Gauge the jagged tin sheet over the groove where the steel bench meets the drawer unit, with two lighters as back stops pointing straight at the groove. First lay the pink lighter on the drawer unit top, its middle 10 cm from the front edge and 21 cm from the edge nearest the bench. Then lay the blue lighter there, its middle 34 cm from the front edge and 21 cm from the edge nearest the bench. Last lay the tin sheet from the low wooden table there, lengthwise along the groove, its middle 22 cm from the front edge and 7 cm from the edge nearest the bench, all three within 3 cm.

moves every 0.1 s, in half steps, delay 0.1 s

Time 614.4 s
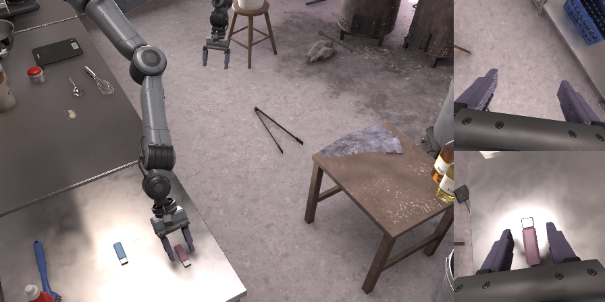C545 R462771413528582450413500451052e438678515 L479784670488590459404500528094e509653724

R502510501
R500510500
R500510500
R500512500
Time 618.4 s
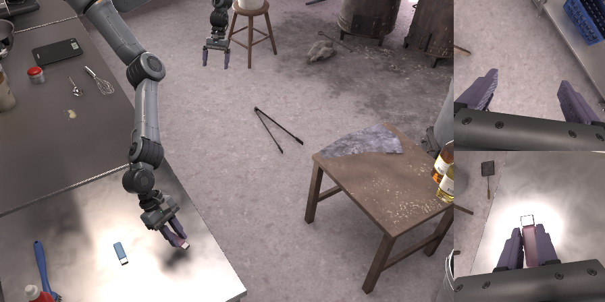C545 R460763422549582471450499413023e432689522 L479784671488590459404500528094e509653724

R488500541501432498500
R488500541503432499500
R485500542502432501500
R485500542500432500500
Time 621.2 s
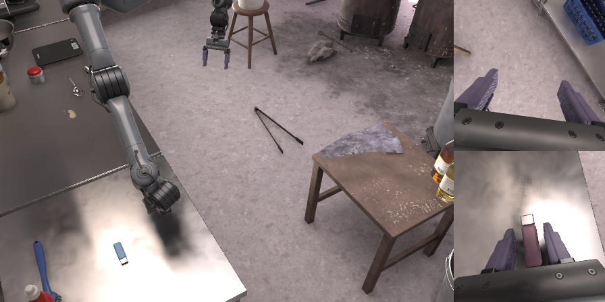C545 R437774462472582550587500549044e413683500 L479784670488590459404500528094e509653724

hold
hold
R502488501e497514512
R501474498498500499503
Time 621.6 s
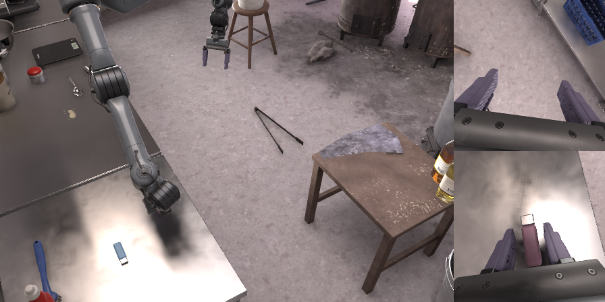C545 R437774462472582550587500548044e413683500 L479784670488590459404500528094e509653724

R494460484492500494500
R481452465483500490508
R467466438466500482500e470546537
R456486415452502475500e452542531
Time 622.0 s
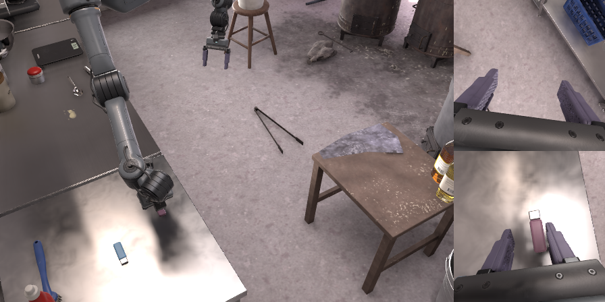C545 R435765457478588541587500549052e409692507 L479784670488590459404500528094e509653724

R449496401444502469500e435538525
R449500397442500468500
R450500395440500467500
R455498399442500468500
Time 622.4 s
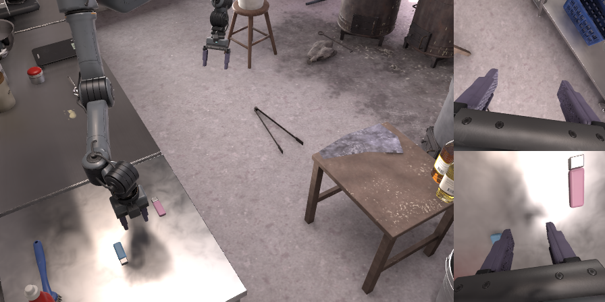C545 R424764435500600500588500548052e395700513 L479784670488590459404500528094e509653724

R462506416451500473500
R471516435463500480500
R483518461477500487500
R492518483
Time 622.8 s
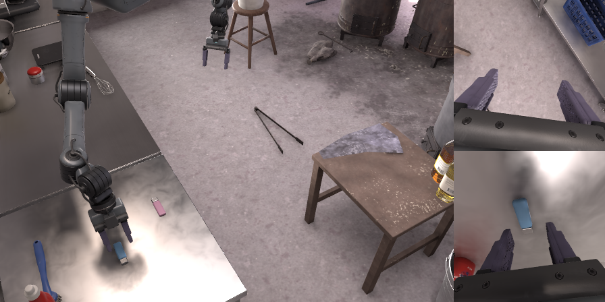C545 R416766418517593468588500548052e377703516 L479784671488590459404500528094e509653724

R498512495496500498500
hold
hold
hold
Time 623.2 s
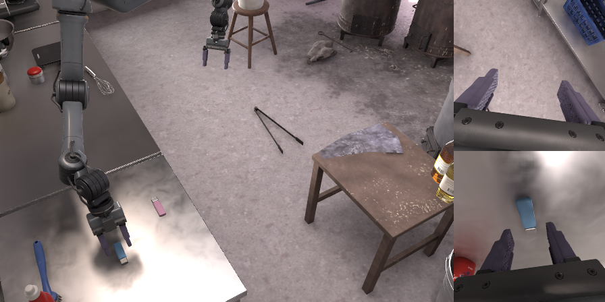C545 R416768417519592466588500548052e375703516 L479784671488590459404500528094e509653724

R502508496
R504516495
R505524494
R504528495
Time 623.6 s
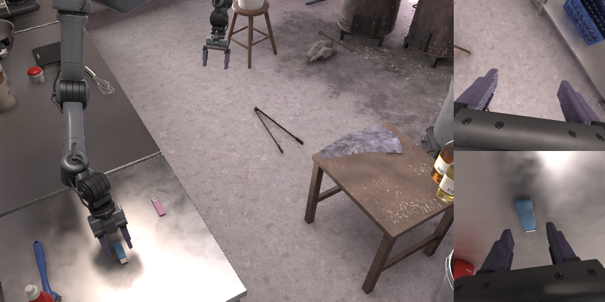C545 R416770416519592466588500548052e375702515 L479784670488590459404500528094e509653724

R501524498
R500516500
hold
hold
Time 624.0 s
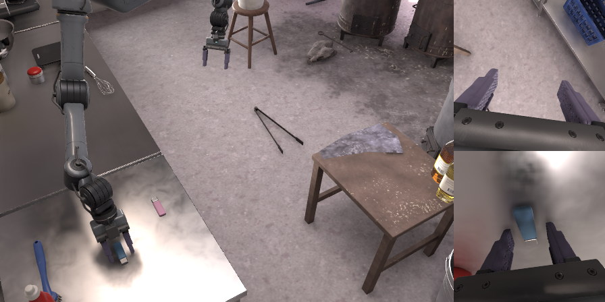C545 R417775416519592466588500548052e376701514 L479784671488590459404500528094e509653724

R500500500500500500460
R500500500500500500460
R500500500500500500460
hold
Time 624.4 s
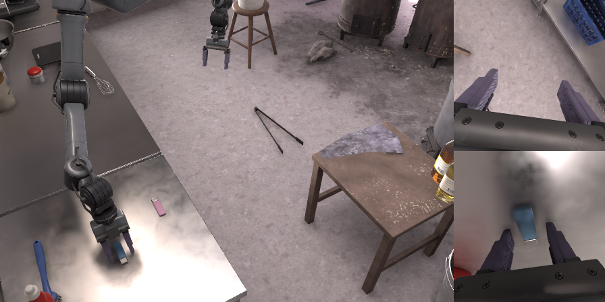C545 R417775416519592466588500548052e376701514 L479784671488590459404500528094e509653724

R500500500500500500460
R500500500500500500468
hold
hold
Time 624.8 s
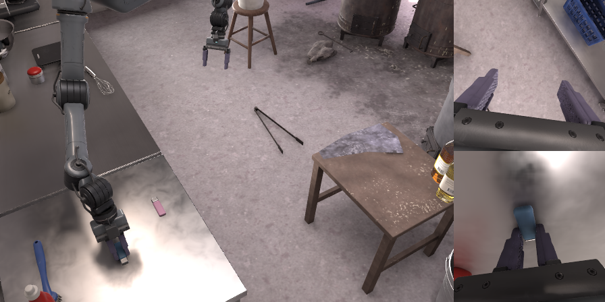C545 R417775416519592466588500548023e376701514 L479784670488590459404500528094e509653724

hold
hold
hold
hold
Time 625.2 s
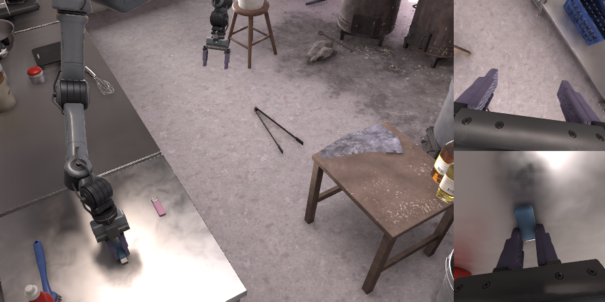C545 R417775416519592466588500548023e376701514 L479784671488590459404500528094e509653724

R500488500
R500472500
R497452501503508499500
R491440505508518497500
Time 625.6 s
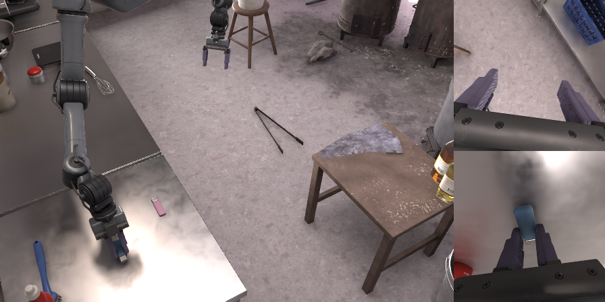C545 R416769416518592466589499546023e376702515 L479784671488590459404500528094e509653724

R485452508516536494500
R481474509521552492500
R481490511522562491500
R478498514524566491500
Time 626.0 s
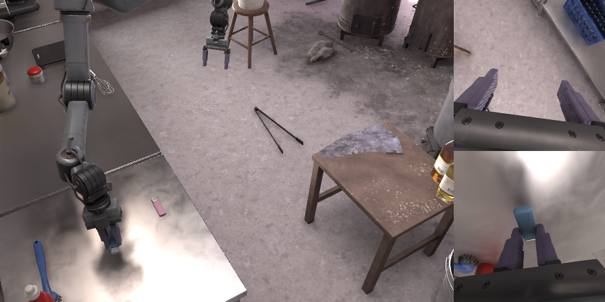C545 R413762418514595472598491517023e380703516 L479784670488590459404500528094e509653724

R475500515523566493500
R476500513522566495500
R476500513521566499500
R476500513518568500500
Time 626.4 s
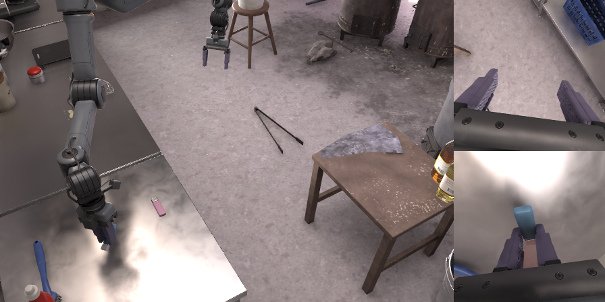C545 R407761421506599486590488458023e388703517 L479784670488590459404500528094e509653724

R476502513517568501500
R476502513518568504500
R476500513517568506500
R476498513514566507500
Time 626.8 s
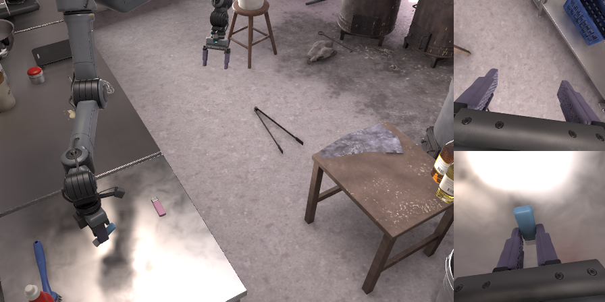C545 R402762424500600498556498417023e389702515 L479784670488590459404500528094e509653724

R476500513514566509500
R476500513512568512500
R474498512511568514500
R475498515510568516500
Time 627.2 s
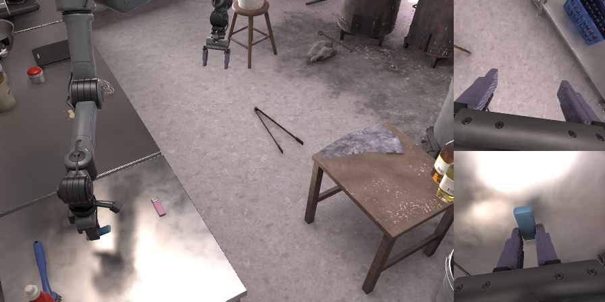C545 R397762427494599508512509401023e388701512 L479784670488590459404500528094e509653724

R476498513509568518500
R476500513508566517500
R476498513506566520500
R476500513506564525500
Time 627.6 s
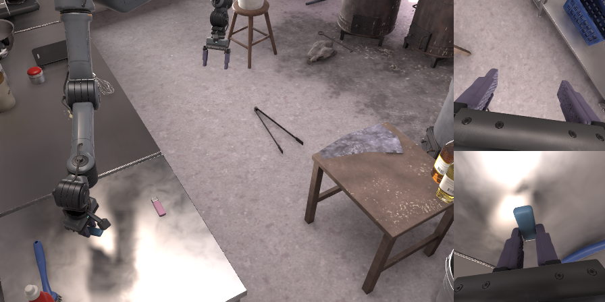C545 R391761430488597519460513409023e386698508 L479784670488590459404500528094e509653724

R477500511505564527500
R479504512504562524500e500480476
R483522512504552520500e508478477
R485542508503540517500e518470471
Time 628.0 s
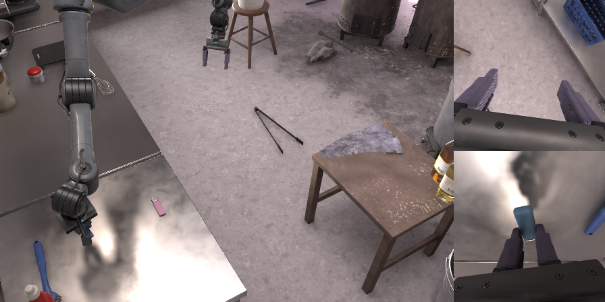C545 R387763433482594531421504439023e386693503 L479784670488590459404500528094e509653724

R491552505502522510500
R497550501
R500534500498502499500
R500518500498500499521
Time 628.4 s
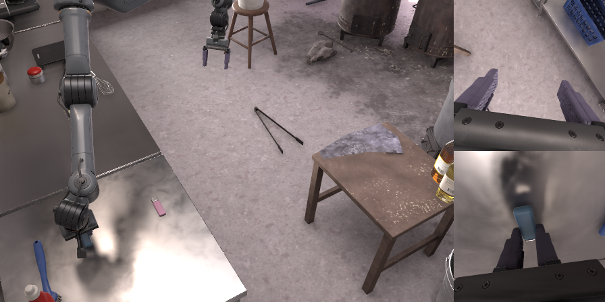C545 R385773434481592535412500452023e391685496 L479784670488590459404500528094e509653724

R500508500
hold
hold
hold
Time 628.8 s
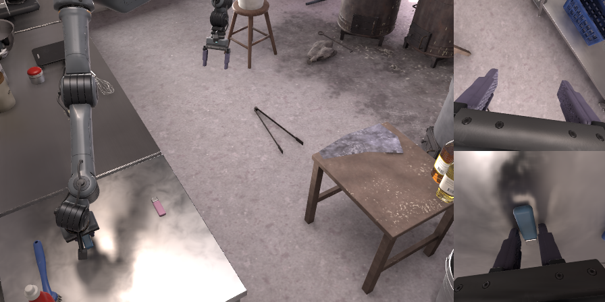C545 R385775434481592534412500452044e391684495 L479784670488590459404500528094e509653724

hold
hold
hold
R499488502
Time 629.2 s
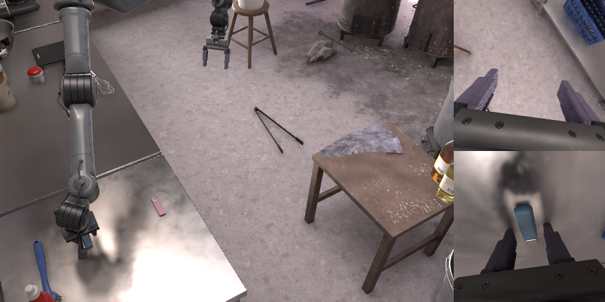C545 R385775434481592534412500452044e391684495 L479784670488590459404500528094e509653724

R501472503499500502497
R507456512496490503500
R520448523494478504500e470560559
R538462542489462506493e456562570
